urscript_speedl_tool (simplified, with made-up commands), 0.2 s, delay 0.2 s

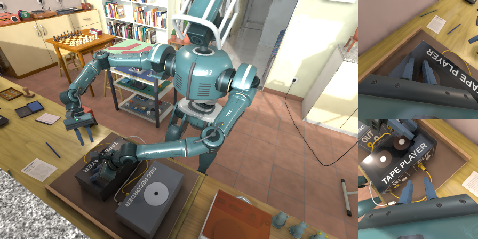R -390 632 546, 29 83 -48, -86 1 -51, 29. L -307 656 394, -74 67 -1, -1 0 100, 22. Base. Camera 767, 3 66 75, 100 -5 0

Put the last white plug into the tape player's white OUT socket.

right: speedl(in_tool([-0.098, -0.101, -0.043, -0.67, -0.10, 1.10]), a=5)
right: rq_move(179)
left: speedl(in_tool([0.000, 0.000, 0.000, 0.00, 0.00, 0.00]), a=5)
left: rq_move(203)
set_base([0.000, 0.000, 0.00])
